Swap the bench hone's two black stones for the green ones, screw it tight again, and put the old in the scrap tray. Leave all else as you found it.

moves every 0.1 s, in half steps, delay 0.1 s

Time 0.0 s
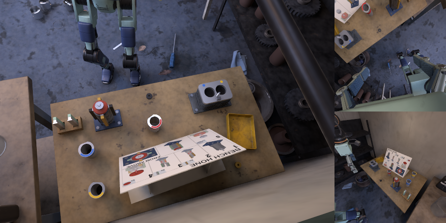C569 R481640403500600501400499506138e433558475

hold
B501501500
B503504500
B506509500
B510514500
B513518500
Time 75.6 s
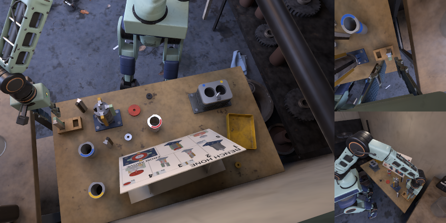C569 R401707322500600500404500473032e446589380

hold
R500500500
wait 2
R500508500
R500516500
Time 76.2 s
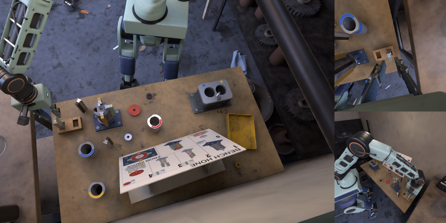C569 R401708322500600500404500473032e446590380

R499528497
R499536497
R501532498
R500520500
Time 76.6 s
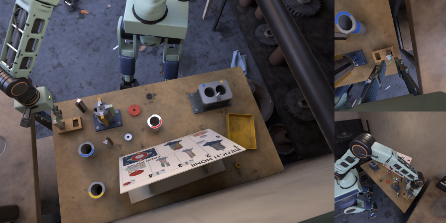C569 R401713321500600500404500473032e445592378

R500508500
hold
hold
R500500500500502500468
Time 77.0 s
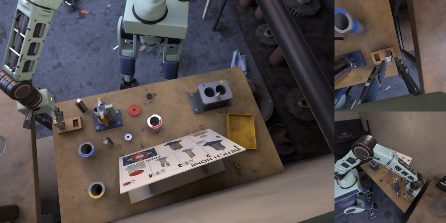C569 R401716321500600500404500473032e444594377

hold
hold
hold
hold
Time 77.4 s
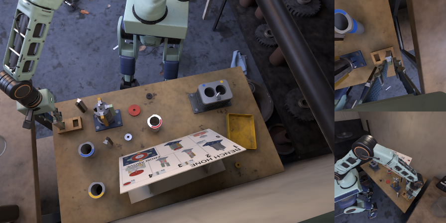C569 R401716321500600500403500474014e444594377

hold
hold
hold
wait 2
R500486500
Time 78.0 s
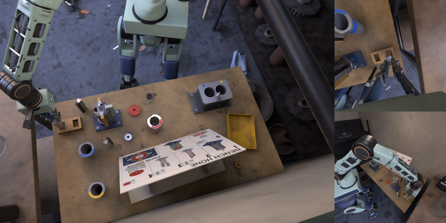C569 R401716321500600500403500474011e444594377

R500470500
R500454500
R500448500500496500500
R502454501500488500500
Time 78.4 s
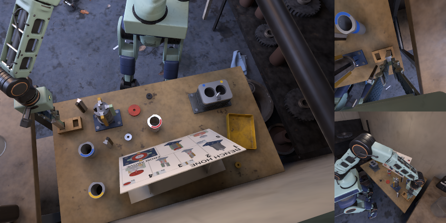C569 R401711321500600500403500474011e445591379

R504466501500482500500
R509468501500474500500
R516466501500466500500
R522464503500462500500
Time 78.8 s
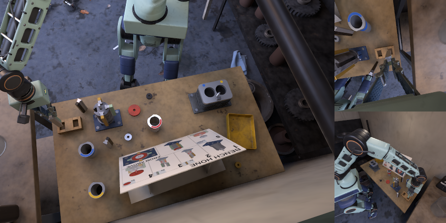C569 R402702321500600500408500461011e447587382

R524466504500462500500
R527466503500464500500
R528468504500464500500
R531470504500464500500
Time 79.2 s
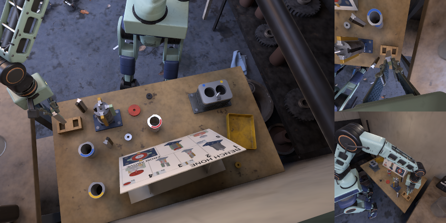C569 R407695322500600500422500437011e449582386

R534470503500464500500
R534470503500462500500
R536472504500462500500
R536472504500464500500
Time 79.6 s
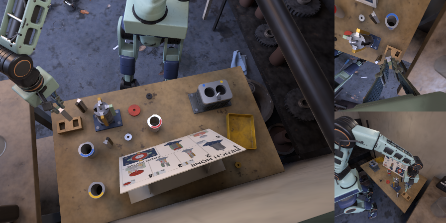C569 R414689323499600500443499418011e453577390

R536472504501464498500
R536472504501464498500
R536474504500464500500
R538474504500462500500
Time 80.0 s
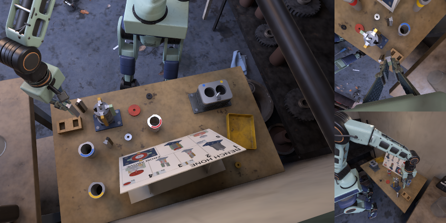C569 R422683324500600500467500406011e456573394

R538476504500462500500
R534478503500464500500
R534478503500464500500
R533480505500464500500
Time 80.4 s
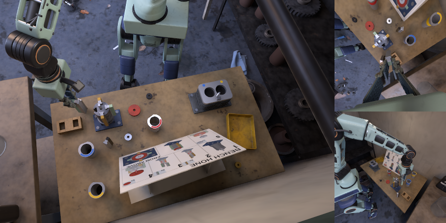C569 R430678324500600500495500400011e460570398

R531484504501464498500
R524494504501468498500
R516502501500476500500
R507512500500486500500
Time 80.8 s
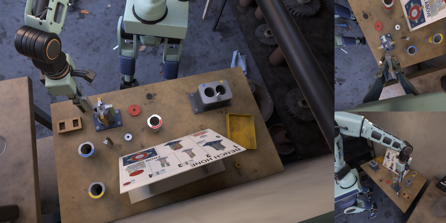C569 R436675325500600500521500402011e462568401

R502518501
R500516500
R500508500
R500504500
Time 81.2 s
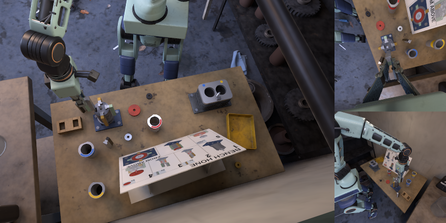C569 R437678325500600500527500404011e461569400

hold
hold
hold
R502500501
R504502501
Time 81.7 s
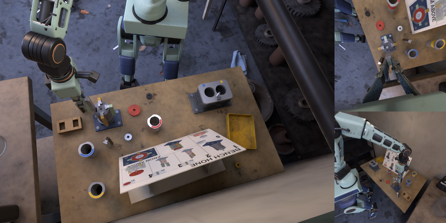C569 R437679325500600500527500404011e461569400

R504506501
R503508499
R500508500
R500508500
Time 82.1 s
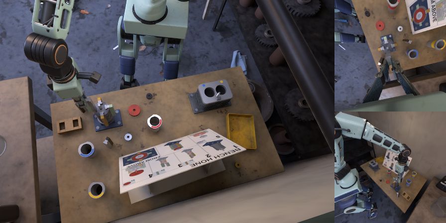C569 R438680325500600500527500404011e461569399

hold
R500502500
hold
hold
hold
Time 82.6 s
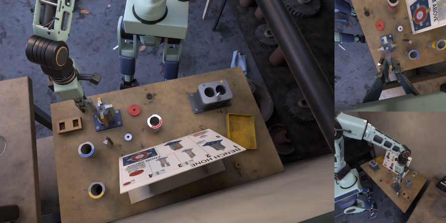C569 R437682325500600500527500404011e460569399

R500508500
R500522500
R500542500
R498558499
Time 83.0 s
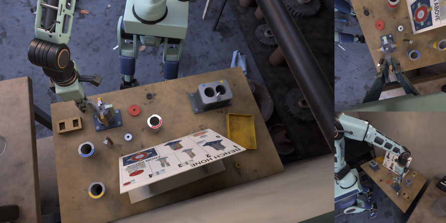C569 R438685325500600500527500404011e460570398

R498566499
R500564500
R500548500
R500532500
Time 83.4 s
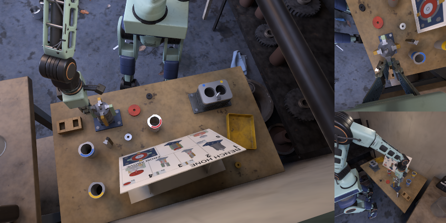C569 R437699325500600500527500404011e456574393

R500520500
R500514500
R500508500
hold
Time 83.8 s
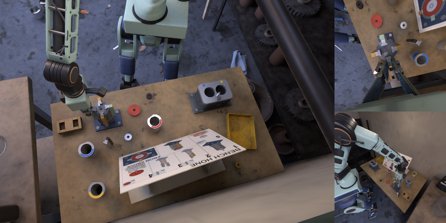C569 R437703325500600500527500404011e454576390

hold
R500504500500500500517
R500502500
hold
R502494501
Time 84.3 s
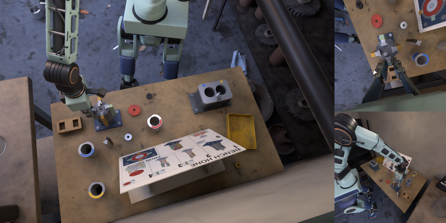C569 R437703325500600500527500404025e454577390

R500484500
R500470500500500500540
R500460500500502500540
R502452501500504500540
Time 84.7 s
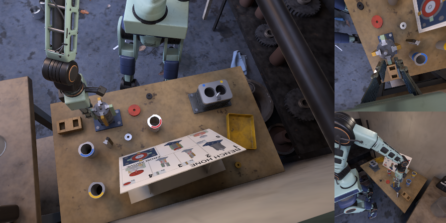C569 R437700325500600500527500404034e455575392

R505448503500510500500
R513446506500518500500
R533454512500528500500
R553466521500534500500
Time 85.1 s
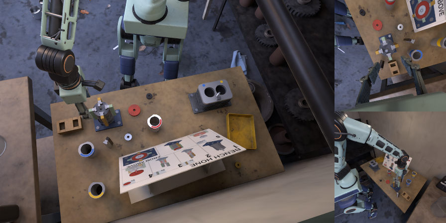C569 R439689326500600500519500402074e460571397

R573488531501536498500
R587510536501536498500
R590532538501534498500
R588546537501534498500
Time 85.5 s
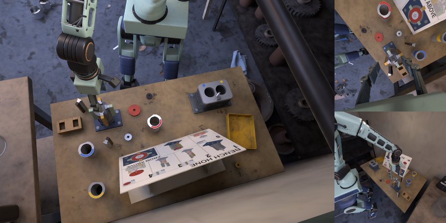C569 R453686332500600500493500400074e470565402

R579560533501536498500
R571576527501536498500
R552590520500536500500
R538600515499536497500
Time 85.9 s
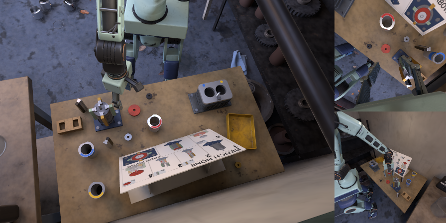C569 R470698339499600500467500406074e475565400

R521604509499534497500
R508598503498530499500
R503584499500526500500
R500566500500520500500
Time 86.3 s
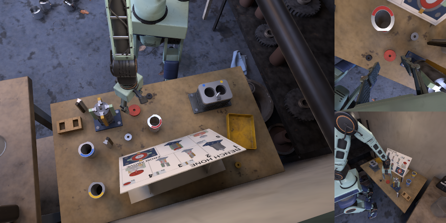C569 R475720341500600500444500417074e475573384

R498546499
R500530500497504501500
R500516500
R502508501500500500500
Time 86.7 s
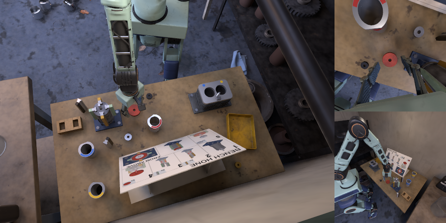C569 R475731341500600500436500423074e475580375

R500504500
hold
hold
hold
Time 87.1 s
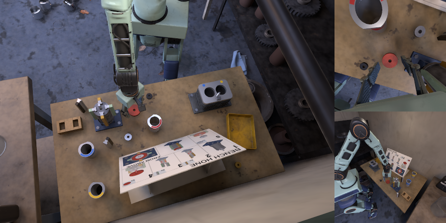C569 R476732341500600500436500423074e475581374

R500508500
R503518499
R503522499
R500518500
R500512500
